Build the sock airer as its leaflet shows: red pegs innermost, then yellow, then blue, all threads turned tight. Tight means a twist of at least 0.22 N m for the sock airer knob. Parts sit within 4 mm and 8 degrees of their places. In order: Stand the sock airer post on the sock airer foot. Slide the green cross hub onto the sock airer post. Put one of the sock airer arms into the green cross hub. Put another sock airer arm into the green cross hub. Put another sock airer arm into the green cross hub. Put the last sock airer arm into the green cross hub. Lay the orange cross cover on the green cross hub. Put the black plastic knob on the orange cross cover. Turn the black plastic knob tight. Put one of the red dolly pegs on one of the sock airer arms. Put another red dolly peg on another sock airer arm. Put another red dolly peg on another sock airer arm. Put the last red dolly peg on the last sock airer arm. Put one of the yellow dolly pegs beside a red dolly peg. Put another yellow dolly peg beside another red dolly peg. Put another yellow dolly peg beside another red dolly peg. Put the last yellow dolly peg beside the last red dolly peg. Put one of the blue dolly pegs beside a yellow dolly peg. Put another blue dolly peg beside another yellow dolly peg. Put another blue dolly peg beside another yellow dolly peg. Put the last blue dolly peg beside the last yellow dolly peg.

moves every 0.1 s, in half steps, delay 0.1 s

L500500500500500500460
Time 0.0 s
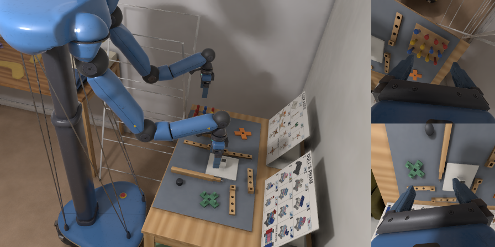C539 R552756508500600500495500600094e474713501 L544746631500600500495500600094e470712615

R488508497 L506504502502500496460
R472520489500502498500 L514510503502500490460
R451536482500504498500 L512506502502500490500
R433546477500504496500 L506492502500500496460
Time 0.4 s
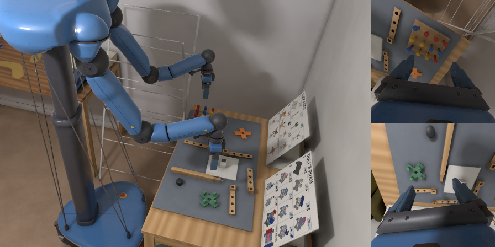C539 R548760507501600500496500600094e471714501 L546747632504600501495500600083e469712615

R419550475500504496500 L502486500500500500470
R413546476500504496500
R409542476500504496500
R405536478500504496500 L500500500
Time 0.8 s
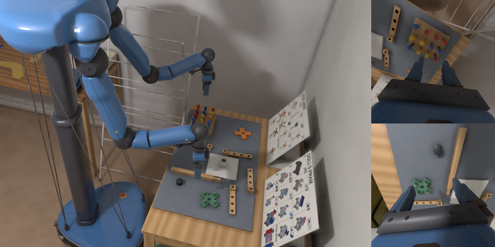C539 R531770501504600500500500600094e452722499 L547745632505600501495499600046e470712615

R403528480500504496500
R401522482500504496500
R399516484500504496500
R397508486500504496500
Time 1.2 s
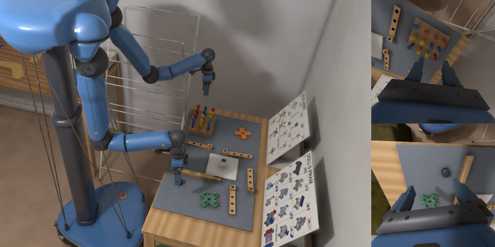C539 R509776497507600500502500600094e428725497 L547745632505600501495499600046e470712615

R397500488500504496500
R400492490500504496500
R402484492500504496500
R404478494500506496500
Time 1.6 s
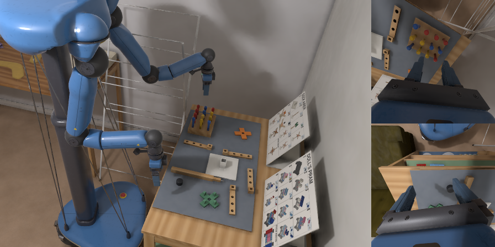C539 R487775495511599500506500600094e404721498 L547745632505600501495499600046e470712615

R414474498
R430474497500504498500
R450478498
R466484499498502498500
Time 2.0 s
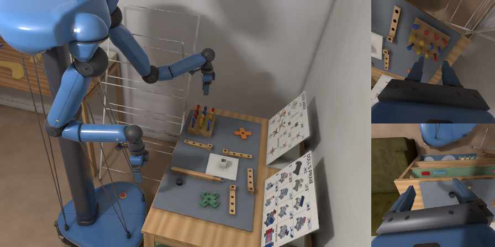C539 R469770494513599499509500600094e384712501 L547745632505600501495499600046e470712615

R482492501
R494496500500500500500
hold
hold
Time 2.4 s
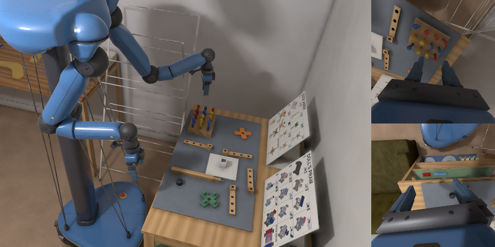C539 R466768494514599499510500600094e378709502 L547745632505600501495499600046e470712615

hold
B500500497
B500499491
B501498481
B501498472
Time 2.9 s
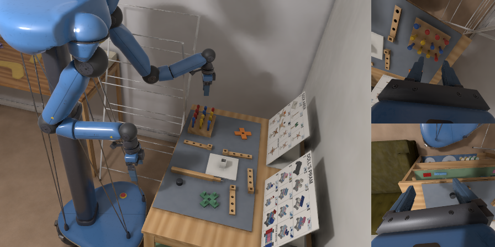C539 R465768493514599498511500599094e378709502 L548745630505600501496499600046e470712614

B501497463
B502496455
B502495447
B502495440
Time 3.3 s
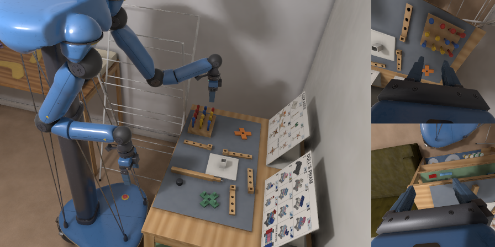C539 R460768487513599497519500598094e373709504 L555745616505600500505499600046e477712606

B502495434
B502495429
B502494425
B503493423
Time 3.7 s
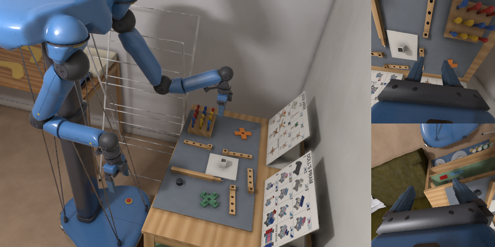C539 R447768474512599494540500592094e366709510 L567745580505600499527499596046e488712588

B503493421
B503493420
B502493420
B502494421
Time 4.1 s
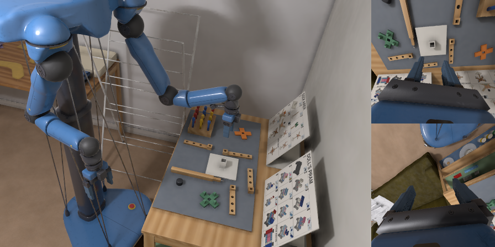C539 R431768465511599492559500581094e358709518 L570745543505600498546499589046e496712565

B502494424
B503494429
B502494434
B502495439
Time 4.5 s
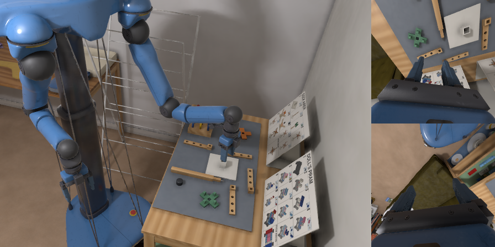C539 R409768459509599489578500563094e353709527 L564745497504600497568499573046e498712541

R500500500 B502496446
B502496454
B501497461
B501498470
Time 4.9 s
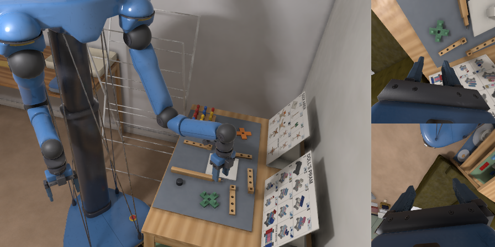C539 R394768457507599488587500549094e351709534 L554745470504600497579499561046e496712524

B501499479
B501499489
hold
hold
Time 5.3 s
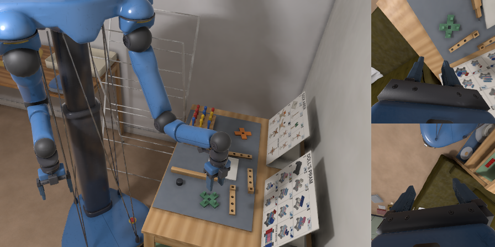C539 R388768458506599488590500543094e350709537 L548745459503600496583499555046e494712517

hold
hold
hold
hold
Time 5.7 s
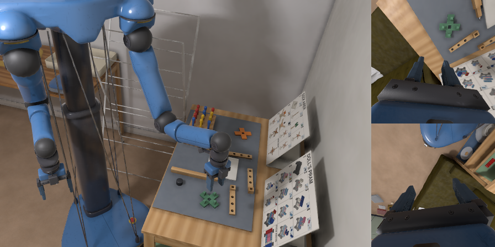C539 R388768458506599488590500543094e350709537 L548745459503600496583499555046e494712517

L497514520500492500500
L492528544500484502500
L489542567500478504500
L485550583500472506500
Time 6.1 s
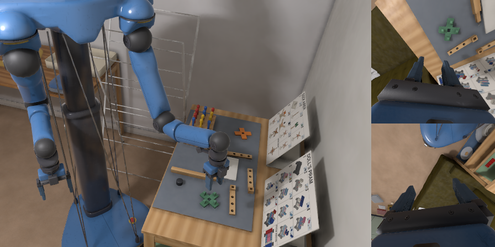C539 R388768458506599488590500543094e350709537 L547749464503600497580500560046e492714520

L482554593502470508500
L480552595504468510500
L478550595506468510500
L478550595508468512500
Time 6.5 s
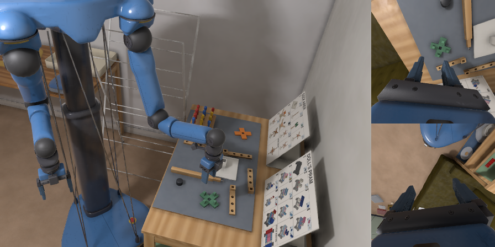C539 R388768458506599488590500543094e350709537 L544760483498600498564503577046e484720533

L476550597509470514500
L476550597509470514500
L476552595511468516500
L476556589511470516500
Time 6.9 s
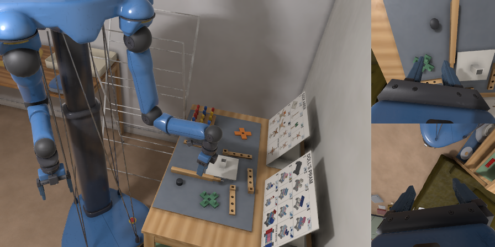C539 R388768458506599488590500543094e350709537 L539771504488599502544504590046e477723542

L479562575511476514500
L484564557508482512500
L490558536506488508500
L495546518
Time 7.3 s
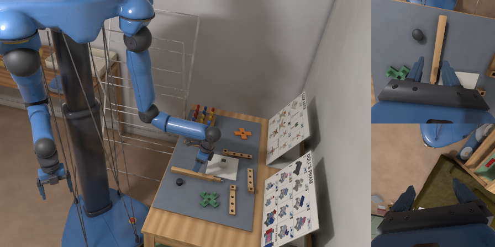C539 R388768458506599488590500543094e350709537 L534785521476597505526501597046e473724546

L498532506500498500500
L498520502
L500508500
L500502500
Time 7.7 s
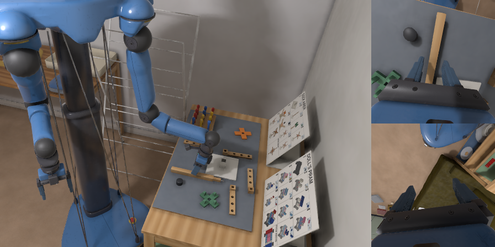C539 R388768458506599488590500543094e350709537 L533792523475597506523500597046e473724547

hold
hold
L500518500
L500536500502500500500
L500534500
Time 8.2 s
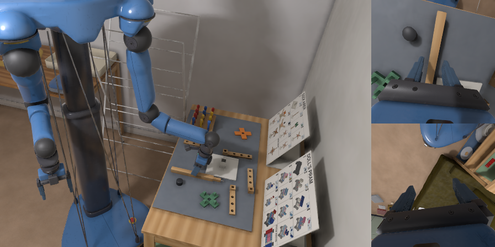C539 R388768458506599488590500543094e350709537 L533794523475597506523500597046e474724547

L502524498
L502516498
L500510500
hold
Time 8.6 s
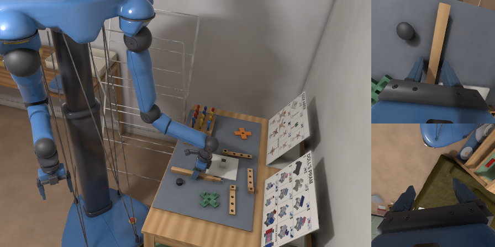C539 R388768458506599488590500543094e350709537 L533801523475597507523499597046e475724546

hold
L500500500500500500460
L500500500500500500460
L500500500500500500460
hold
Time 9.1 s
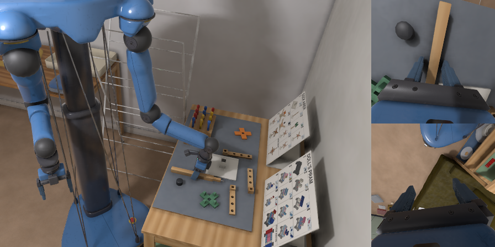C539 R388768458506599488590500543094e350709537 L533801523475597506523499597046e475724546

L500500500500500500468
hold
hold
hold
hold
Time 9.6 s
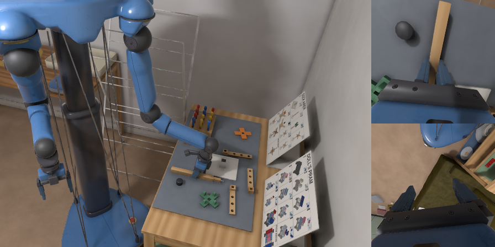C539 R388768458506599488590500543094e350709537 L533801523475597506523499597021e476724546

hold
L500476500
L502450502502498498500
L512432503508490490500
L520426507513484481500
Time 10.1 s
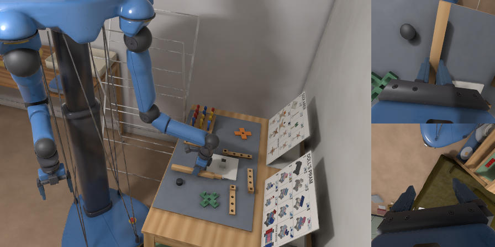C539 R388768458506599488590500543094e350709537 L534794524477597507521498598021e474724546

L524436509515480477500
L524450511517478475500
L526460511517478475500
L528464511517478475500
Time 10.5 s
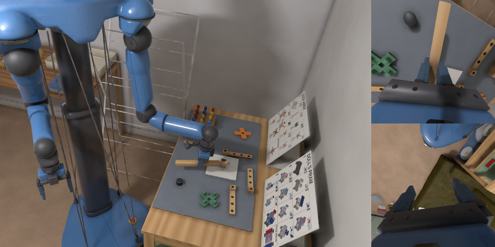C539 R388768458506599488590500543094e350709537 L539782525490598515507486599021e471724547

L528466511517480473500
L526468511517480473500
L527470513517478473500
L527470513517478473500
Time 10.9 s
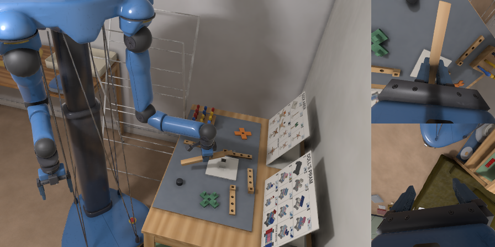C539 R388768458506599488590500543094e350709537 L545774528508595529484473595021e469724547

L526470511517478475500
L526470511517478475500
L527472513517480475500
L525474513517480475500
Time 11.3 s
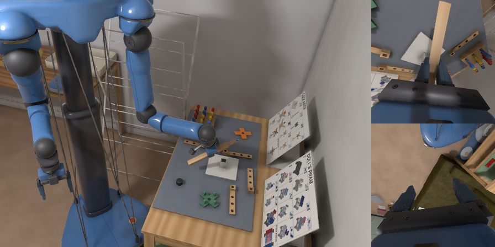C539 R388768458506599488590500543094e350709537 L551767531520588543462466586021e471724546

L525472513517478473500
L525470513517478473500
L523472513515480473500
L523474513515480473500
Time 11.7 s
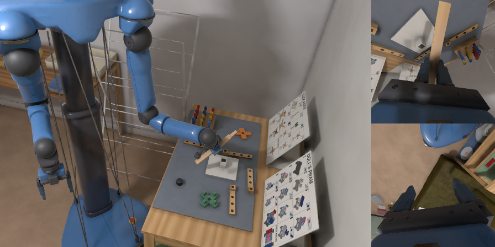C539 R388768458506599488590500543094e350709537 L557762534528577558442465574021e473724544

L525474513517480475500
L523472513517478475500
L520474511517478473500
L520476511517480473500
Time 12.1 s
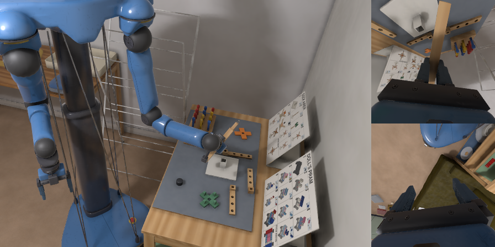C539 R388768458506599488590500543094e350709537 L562756537531563571425470559021e477723541

L523478513517480473500
L521480513515480473500
L518482511515480473500
L518486511515478475500
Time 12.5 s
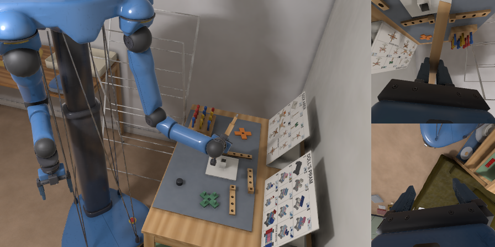C539 R388768458506599488590500543094e350709537 L567751539530547583412481543021e482721537

L518490511515480475500
L516498511515482475500
L514510509513484479500
L510520506509486484500
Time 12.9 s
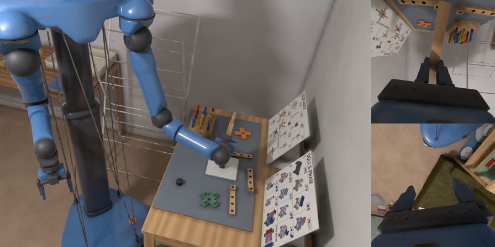C539 R388768458506599488590500543094e350709537 L570750542525531592404494528021e490719532

L506528504506492490500
L502528502502496496500
L500522502
L500516500500500500500
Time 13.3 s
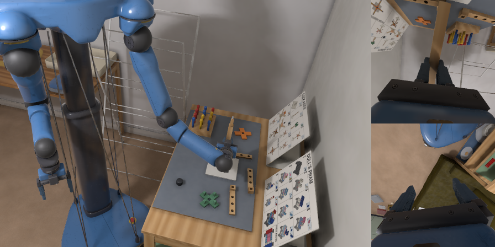C539 R388768458506599488590500543094e350709537 L572756543521526594402500522021e496716529

L498510500
L498504500
L500502500
hold
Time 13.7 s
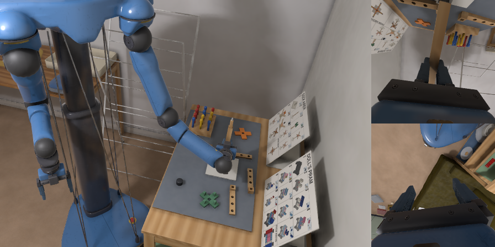C539 R388768458506599488590500543094e350709537 L572758543521526594402500522021e496715528

hold
hold
L498504500
L498510500500498498500
L500512498
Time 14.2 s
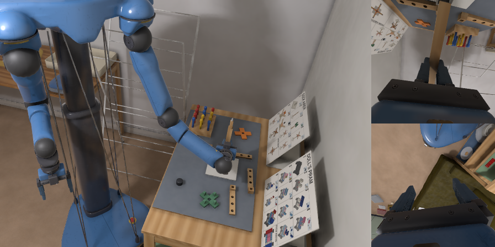C539 R388768458506599488590500543094e350709537 L572759543521526594402500522021e497715528

L500512498
L500508500
hold
hold
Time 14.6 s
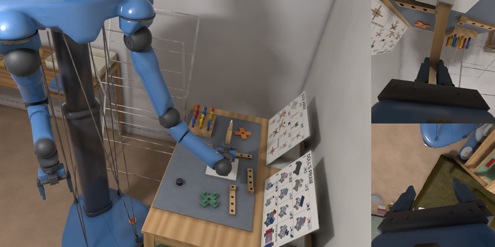C539 R388768458506599488590500543094e350709537 L572761542520526594402500521021e498714527

hold
L500520500
L500538500
L500538500
L500530500
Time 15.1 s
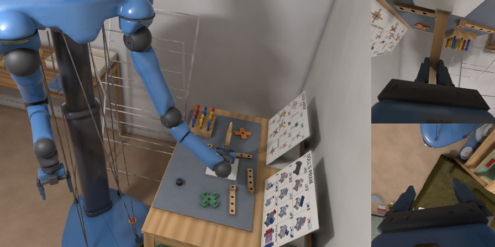C539 R388768458506599488590500543094e350709537 L572765543520526594402501521021e501712525

L500520500
L500510500500500500517
L498504500
L500502500
